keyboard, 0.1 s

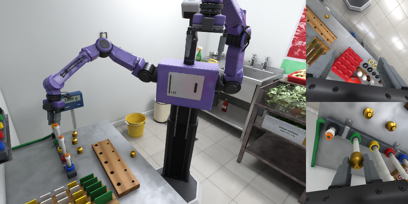R -493 540 798, -7 97 -24, 96 0 -28, 29. L 176 122 625, 0 100 0, 96 0 -28, 94. Base. Camera 704, 2 44 90, 100 -4 0

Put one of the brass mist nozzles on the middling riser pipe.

R> f2 s1 i3 l1 x5
